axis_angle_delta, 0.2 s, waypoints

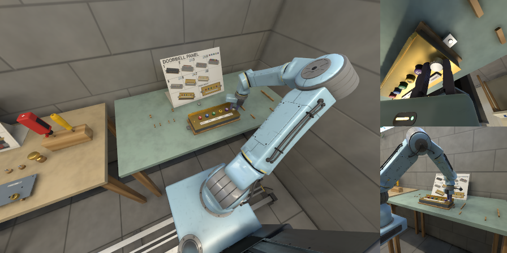R 433 -323 63, 0 0 -100, -55 -84 0, 24. Base. Camera 9 157 614, 57 -23 -79, -38 -93 0

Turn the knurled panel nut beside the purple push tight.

position: 0.0 0.0 -0.1; rotation: 0.00 0.00 -1.00 5.3; gripper: 0.0
base: 0.0 0.0 0.0
